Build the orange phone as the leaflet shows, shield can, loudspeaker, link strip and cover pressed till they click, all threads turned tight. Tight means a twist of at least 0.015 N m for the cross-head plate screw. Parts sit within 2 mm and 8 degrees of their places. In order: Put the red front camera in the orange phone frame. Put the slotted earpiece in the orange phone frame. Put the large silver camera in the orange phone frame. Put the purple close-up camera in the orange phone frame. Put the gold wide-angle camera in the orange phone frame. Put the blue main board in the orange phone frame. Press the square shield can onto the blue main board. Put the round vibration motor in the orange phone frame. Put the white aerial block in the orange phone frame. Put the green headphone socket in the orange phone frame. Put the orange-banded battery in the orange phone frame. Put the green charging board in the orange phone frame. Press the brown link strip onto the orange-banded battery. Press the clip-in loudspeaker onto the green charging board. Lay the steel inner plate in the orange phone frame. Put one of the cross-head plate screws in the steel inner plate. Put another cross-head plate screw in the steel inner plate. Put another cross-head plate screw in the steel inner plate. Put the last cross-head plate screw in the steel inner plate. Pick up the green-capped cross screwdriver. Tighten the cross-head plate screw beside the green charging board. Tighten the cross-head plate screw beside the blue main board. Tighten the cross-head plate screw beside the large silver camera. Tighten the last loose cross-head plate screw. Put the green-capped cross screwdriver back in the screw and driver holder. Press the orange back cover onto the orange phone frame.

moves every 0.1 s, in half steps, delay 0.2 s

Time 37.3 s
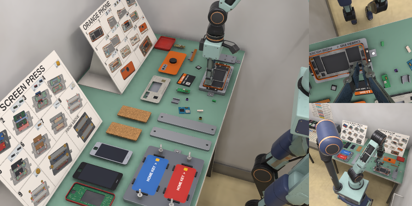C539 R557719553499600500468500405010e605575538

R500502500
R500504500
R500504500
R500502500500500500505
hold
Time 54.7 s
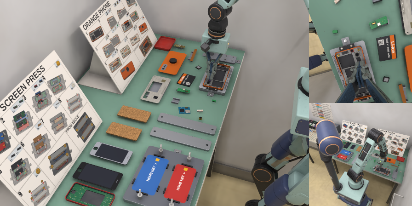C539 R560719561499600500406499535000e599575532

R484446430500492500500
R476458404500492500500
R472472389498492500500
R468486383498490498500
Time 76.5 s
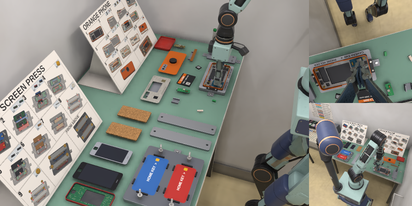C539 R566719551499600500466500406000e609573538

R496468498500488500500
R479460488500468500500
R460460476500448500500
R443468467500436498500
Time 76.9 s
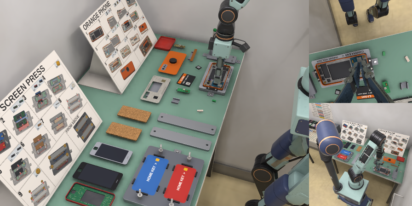C539 R565715550499600500473500404013e611571536

R433478462500430498500
R428490457500430500500
R424494455500428500500
R426500455500430500500
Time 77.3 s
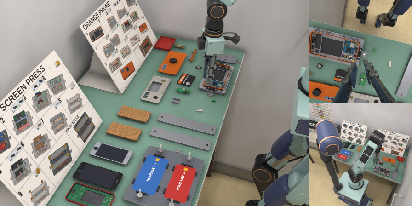C539 R552708543499600500522501402022e611571535

R426506457498432500500e457536526
R428512457498430500500e453544528
R435518462500432500500e452544522
R447526467500438502500
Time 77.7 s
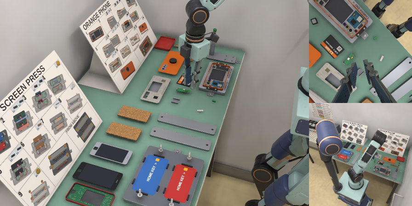C539 R535708533500600500569500428022e601578539

R464530477500450502500
R483528488500468502500
R494524495500486502500
R500514500
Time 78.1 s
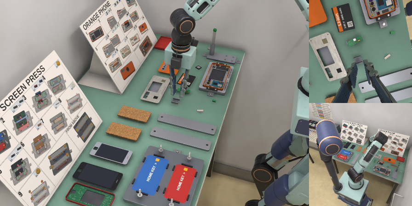C539 R525714527499600499593500463022e592587544

hold
hold
R500462502500500500540
R500424500500500500540
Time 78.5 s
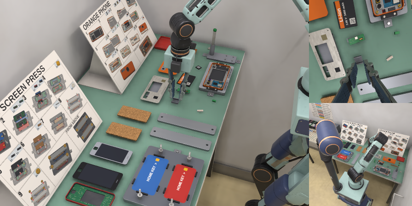C539 R525716527499600499594501466022e590589544

R500406500500502500540
R500416500500502498540
R498450500500500498500
hold
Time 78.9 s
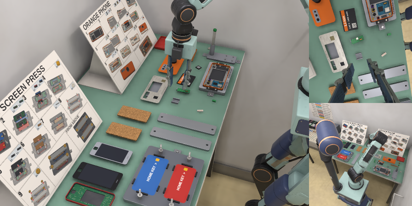C539 R525701527498600500594501466049e596583542

R500500500
hold
hold
hold
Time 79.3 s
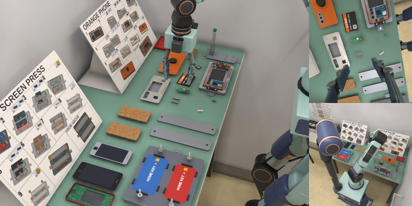C539 R525697527499600500594501466070e599580541

R500502502500542500460e499496492
R500502504500582502460
R499506506500592502460
R499512506500592500461
R499518508500590500500
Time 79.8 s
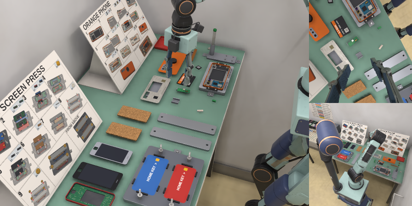C539 R525697528499600500573501432059e598579538

R499526508500588500500
R499536506500586502500
R499548506500584502500e473512490
R502554504500566500500e470518495
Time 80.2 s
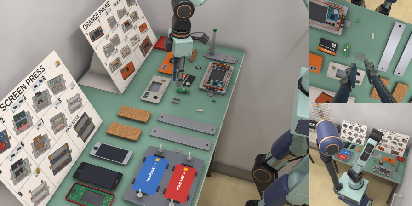C539 R525702529499600499513500401025e595578533

R502554502500548500500e470520495
R500542500502526500500e478516498
R500528500502510500500e484512501
R500514500e494506499
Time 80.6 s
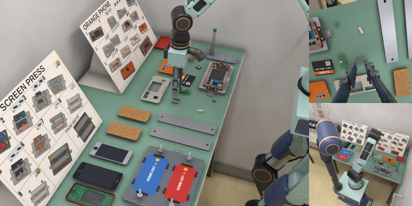C539 R525714530500600499468499405025e589581531

Re500502500
hold
hold
R490490505500496500497
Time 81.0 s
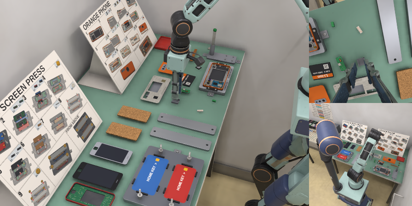C539 R525717530499600500467500406025e586583531

R475480510500492500500
R452480518500486500500
R432488524500482500500
R430500524500480500500
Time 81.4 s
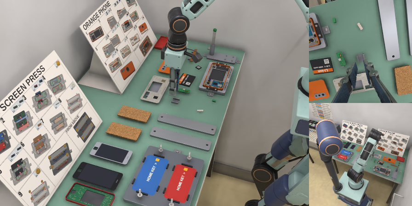C539 R521714531499600500470500404022e587584532

R444512517500484500500
R469518511500490502500
R488520505
R498512500
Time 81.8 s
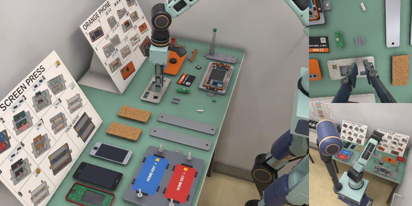C539 R508714536500600499483499401022e580592535

hold
R502500500
hold
hold
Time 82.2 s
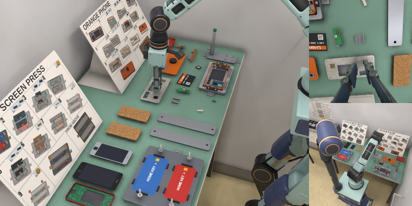C539 R507716536499600499484499401022e578594536

hold
R504506496500520500503
R509514491500536500500
R505520492500526500500
R502524498
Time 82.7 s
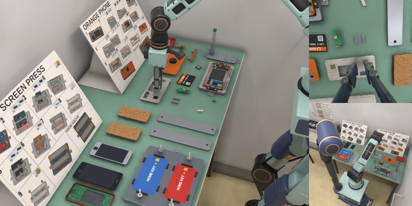C539 R508717536499600499478499403022e578594535

R500524502
R500516500
R500518498
R498522498
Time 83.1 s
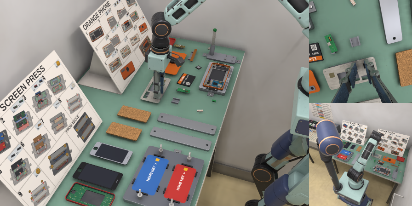C539 R508721535499600500467499406025e577595534

R498524498
hold
hold
R500502498
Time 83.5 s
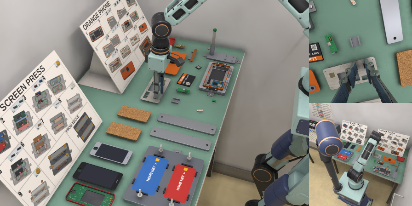C539 R508721536499600500467500406025e576595534

R500482498
R500468498
R500462500
R500478500
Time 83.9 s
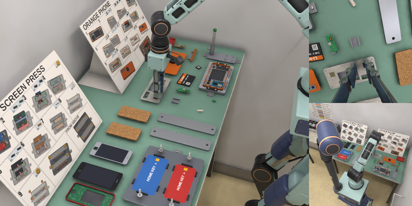C539 R508719535499600500467499406025e577594534

hold
hold
R500490500
R500482498
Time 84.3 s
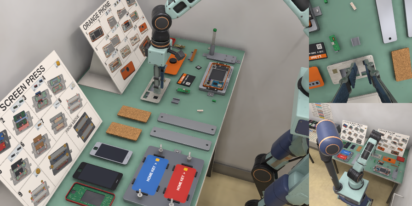C539 R508715535499600500467499406025e579591533

R506494497
R512514495
R510522499
R504518500
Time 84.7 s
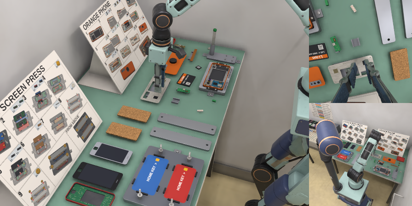C539 R509713535499600499467499406025e580590533

R500510500
hold
hold
hold
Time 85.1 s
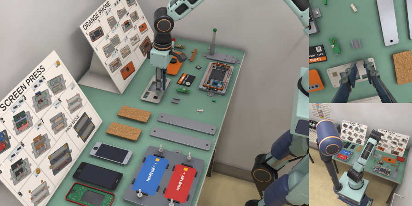C539 R510717535499600500467499406025e579591533

R502506500500502500500
R502514502500504500500
R502522502
R500526500e491516509
R500520500
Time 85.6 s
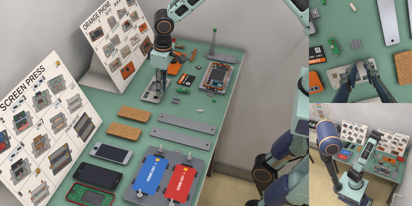C539 R510719535499600499465499406025e579592533

R500514502
R498518500
R498524498
R498524498
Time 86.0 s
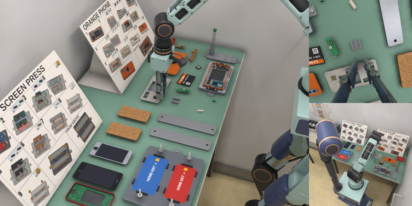C539 R511721535499600500465500406025e578594534

hold
hold
R498504498
R498480498
R500454500
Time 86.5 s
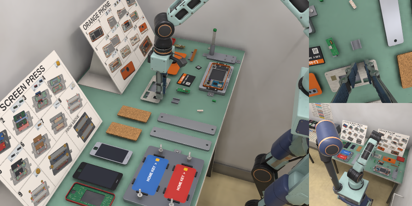C539 R511721535499600500465500406025e577594534

R502440500
R500460500
hold
R500500500
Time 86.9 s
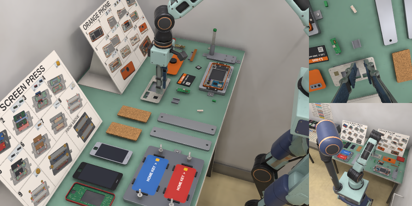C539 R511713535499600500465499406025e581589533

hold
R502498502500502500500
R505490514500506500500
R509478531500510500500
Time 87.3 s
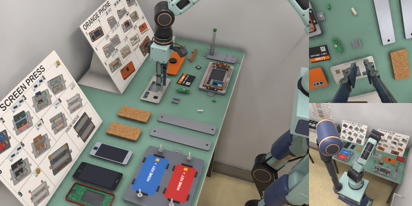C539 R511711535499600500465499406025e582588533

R519468560502518500500
R527466583502528500500
R531470597502536500500
R535474606504542502500e530490527
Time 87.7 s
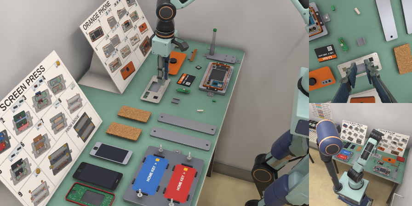C539 R513707542499600500457500410025e585586534

R537480604504546502500
R537482606504550500500
R535486602504552500500
R537488604506554503500
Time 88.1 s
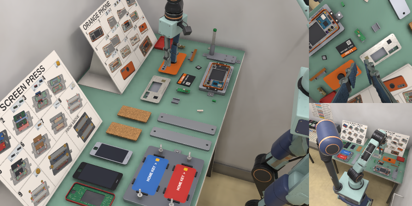C539 R521701564498600503432501427025e592583539

R539488598506552503500
R543488600504554500500
R545492598504556500500
R548496595506554503500
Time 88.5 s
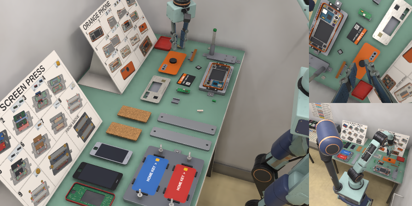C539 R529698587499600506409501459025e595584543

R550496591506552503500e512514527
R558496592506552501500e513516531
R569504584504550500500
R576514571504548502500
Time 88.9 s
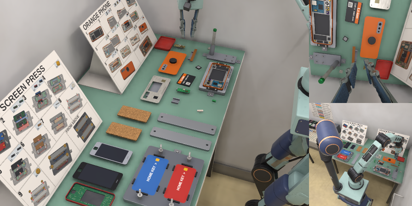C539 R540697608501600508400501500025e597587549

R584534548506544503500
R588552524506540501500
R566564502504532500500
R539564489502524500500
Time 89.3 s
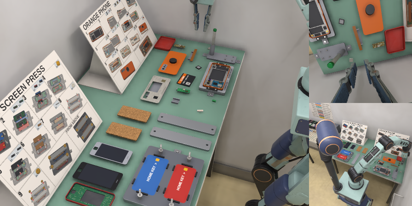C539 R557701623504599510407500536025e601589554

R519552488502514500500
R507532493502508500500
R502516496
hold
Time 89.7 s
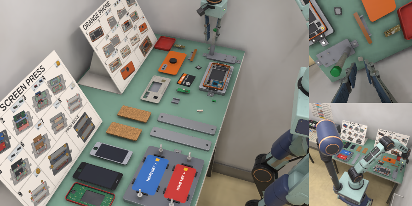C539 R567713622505599511415499553025e601591555

hold
hold
R496506502500502500500
R494516503500504500500
R496524504
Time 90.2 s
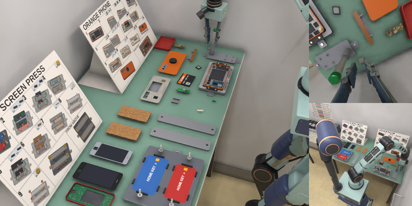C539 R567716622505599511416498555025e600591555

R500526504
R502522502
R502514502500500500500
R500512502
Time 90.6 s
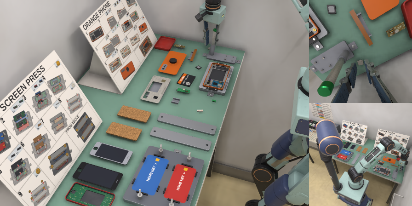C539 R566720623506599511417499556025e598595557

R500512502
R500508500
hold
hold
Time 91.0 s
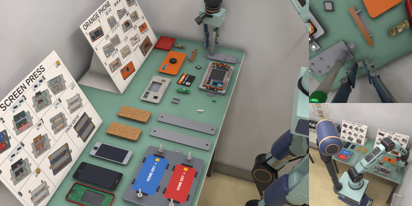C539 R567723623506599510418499557025e597597558

hold
R500502500
R500504500
hold
hold
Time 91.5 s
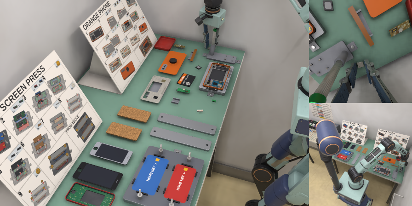C539 R567724623506599511417499556025e597597558

R500502502500500500488
hold
hold
hold
hold
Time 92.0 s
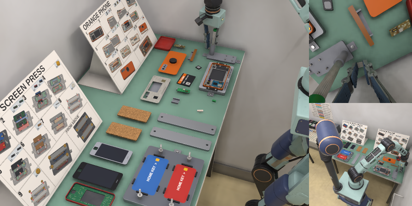C539 R567724623506599510417499556016e597597559

hold
R500492498500500500495
R500482498
R504464496
R513448493
R532426481
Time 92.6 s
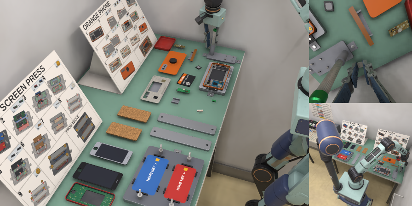C539 R567722623506599511417499556016e598596558

R553412465
R563420441e559424443
R563440421e556430435
R551460400e543436426
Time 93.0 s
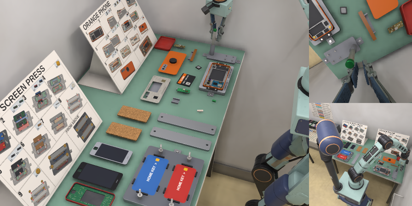C539 R573707619505599511417498556016e604583550

R532476388496498498500
R510492390496480498500
R495502401498458500500
R486508414498436500500
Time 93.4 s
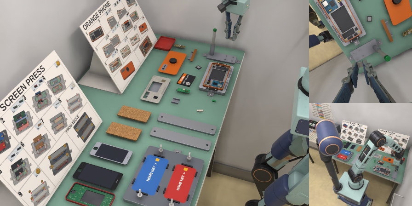C539 R584697598505599512417498555016e615569534

R480510430498424498500
R475514438498416498500
R475516442498414500500
R473516445498412500500
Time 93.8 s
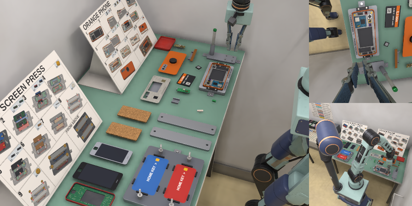C539 R581698579501599513401499514016e619564524

R471518447500412500500
R468524449500412500500
R468530451498416500500e501510530
R464538453498420500500
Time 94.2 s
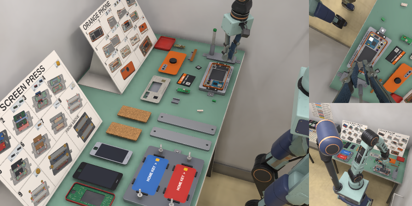C539 R575701567493599511414500449016e621563523

R464546457498428500500
R469552467500454500500
R479550484500482502500
R491538493500494502500
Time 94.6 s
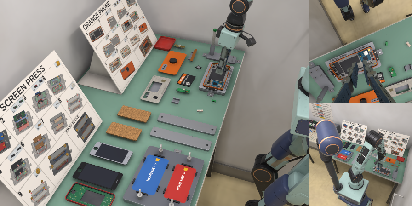C539 R568708557489599506453500412016e619567530

R498522498
R500512498
R500508500
hold
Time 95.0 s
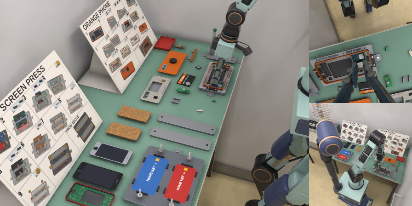C539 R564718554487599504466499406016e612571535

hold
hold
hold
R502500500
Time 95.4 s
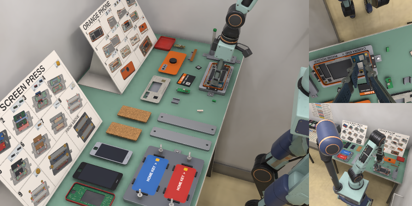C539 R564719554487599504466500406016e611571535

hold
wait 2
R500502500
hold
R500502500
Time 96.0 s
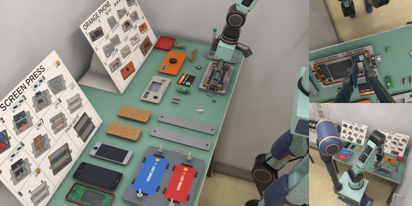C539 R565719554487599504466500406016e611571535

R500502500500500500510
R500500500500500500505
hold
hold
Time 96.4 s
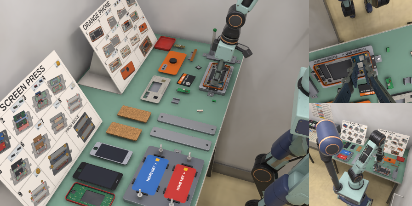C539 R565719554487599504466500406016e610572536

hold
hold
R500494500
R500488500500500498500
R498492502495500488500
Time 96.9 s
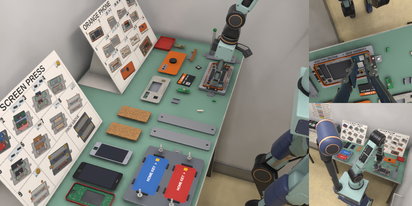C539 R565719554487599504466500406021e611571535

R496500504492500477479
R498506502494500481500
R500510498
R502510500
